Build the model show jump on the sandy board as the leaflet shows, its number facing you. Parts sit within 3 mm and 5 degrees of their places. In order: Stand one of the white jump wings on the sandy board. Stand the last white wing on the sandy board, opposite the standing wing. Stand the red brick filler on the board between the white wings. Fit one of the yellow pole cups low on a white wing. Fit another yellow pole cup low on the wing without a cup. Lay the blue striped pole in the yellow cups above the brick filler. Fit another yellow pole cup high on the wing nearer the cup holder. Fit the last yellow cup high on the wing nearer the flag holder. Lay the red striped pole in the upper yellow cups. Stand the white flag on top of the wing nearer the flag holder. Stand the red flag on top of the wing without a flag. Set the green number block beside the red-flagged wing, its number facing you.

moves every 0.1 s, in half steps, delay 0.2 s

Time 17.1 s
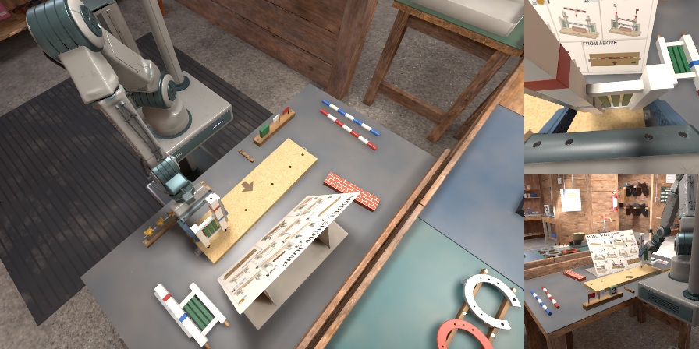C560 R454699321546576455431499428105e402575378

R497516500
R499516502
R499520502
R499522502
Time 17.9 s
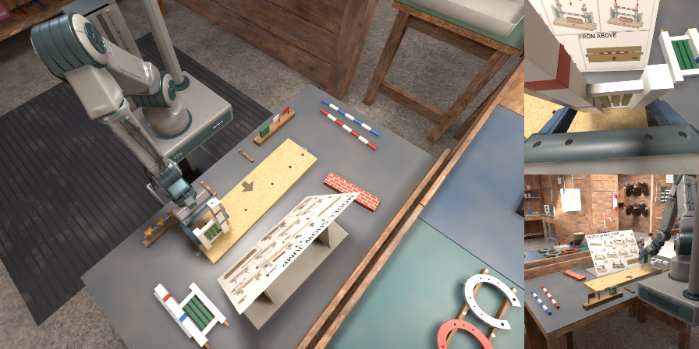C560 R455706320547576455431500428105e404579372

hold
R499504502500500500510
hold
hold
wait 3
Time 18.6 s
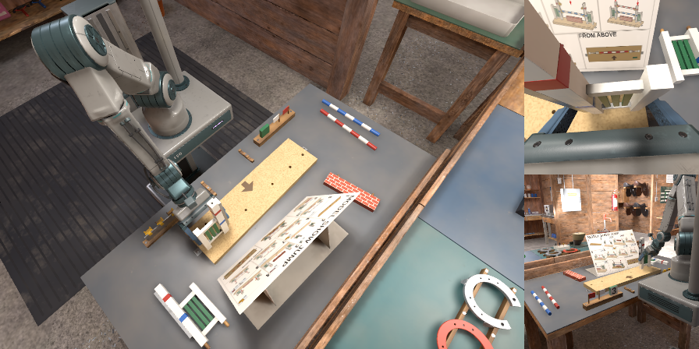C560 R454706320548575455431500427105e404579371

hold
hold
R495498503
R493494505
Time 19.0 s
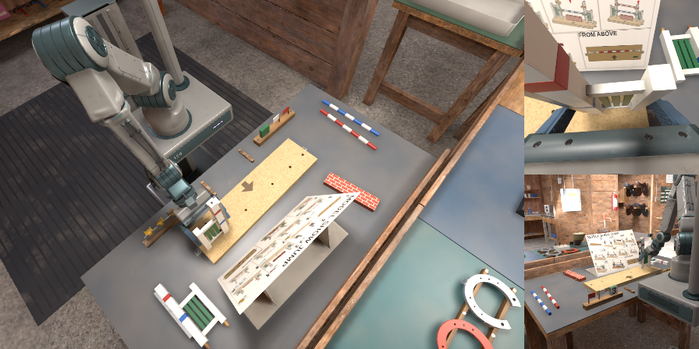C560 R455707321547576455431500427110e404580371

R487486510
R483476515
R475468518503502500500
R468466518505506497500
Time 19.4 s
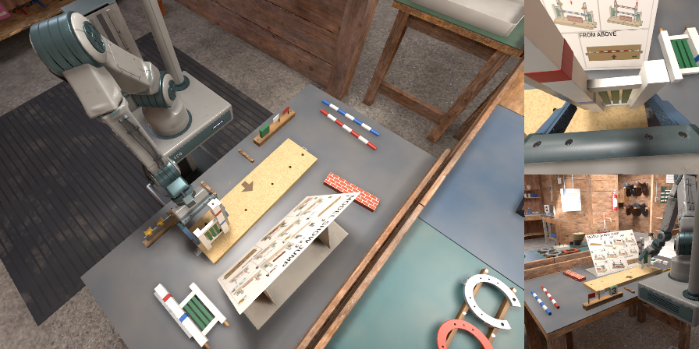C560 R453705322547576455431500428110e403578373

R461466512509510495500
R458470504515516491500
R457474496517522488500
R459478490521526486500
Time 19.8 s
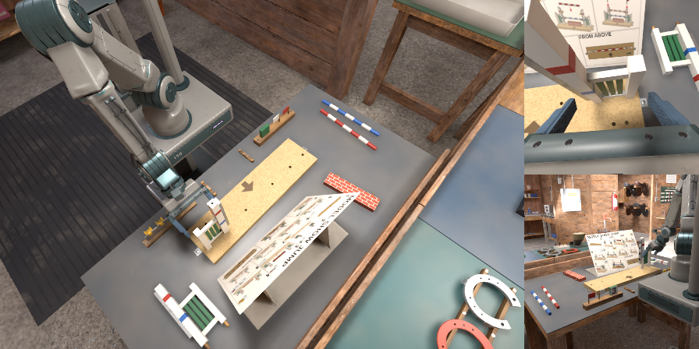C560 R447698325547577456428505431110e397573381

R467480486523526485500
R474480481524528483500
R484482479522528482500
R492484478522528482500
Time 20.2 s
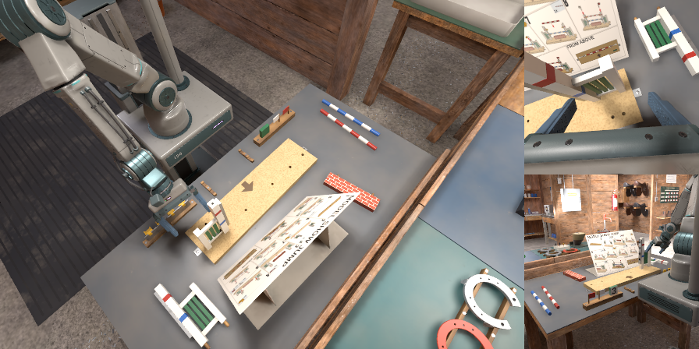C560 R440694322547579460418521447110e383573386

R501488480524528483500
R505494481524528483500
R510500482521528484500
R512504482521528484500
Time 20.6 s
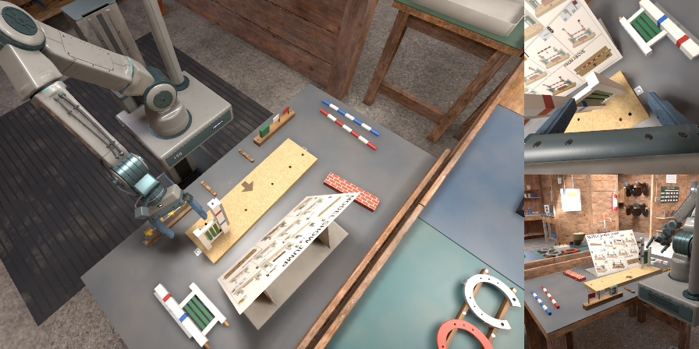C560 R439691318548579463413539469110e366580385

R515506481521528484500
R514510480522528482500
R512514482522528482500
R511516483522528482500
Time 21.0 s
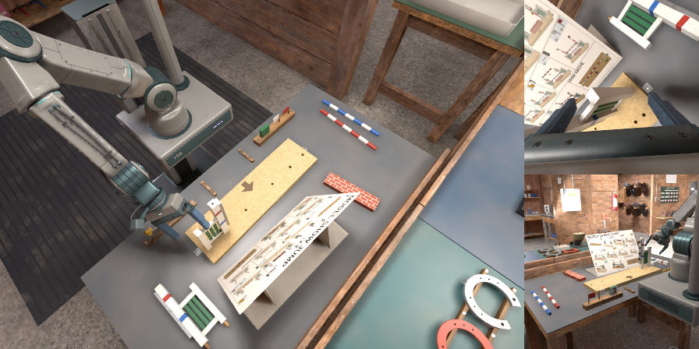C560 R442692314551579465415552493110e363584380

R507518482521528484500
R504518483521528481500
R500518482521528481500
R492518481521528481500
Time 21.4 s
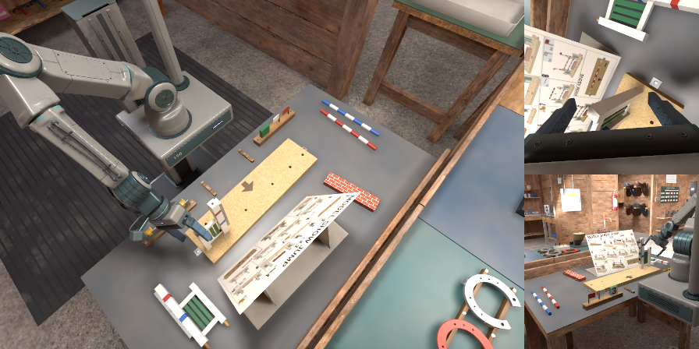C560 R444694310553578467422560516110e362589374

R487516481520528482500
R482514480521528481500
R480514481521528481500
R477516481521528481500
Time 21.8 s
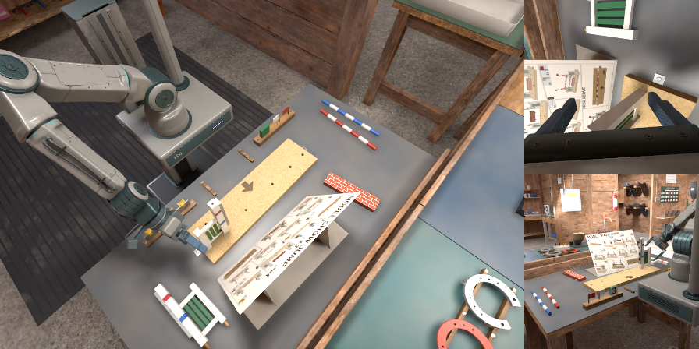C560 R443698306557575468438566542110e357595370

R475514480521528481500
R472512480519528480500
R471512479519528480500
R472512480518528481500
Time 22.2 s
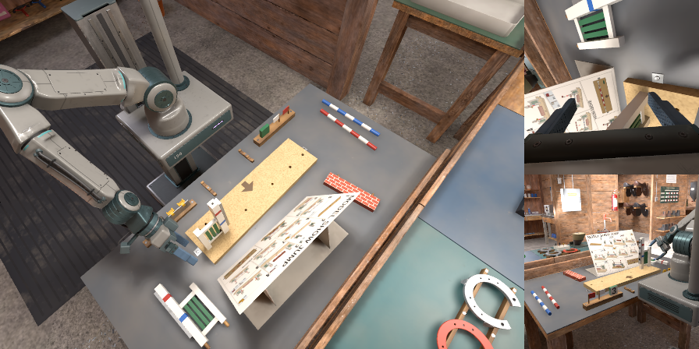C560 R439701301561572467457565562110e350603369

R474512479519528480500
R475512477519528480500
R474512479519528480500
R476510478519528480500
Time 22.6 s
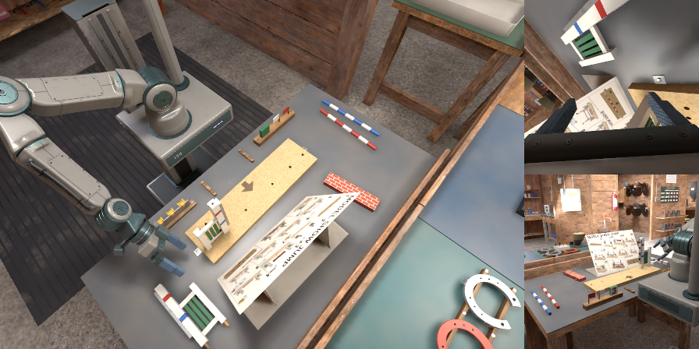C560 R434703296564568464480560577110e343611369

R475510477518528478500
R475510477518528478500
R475510477518528478500
R478510477518528478500
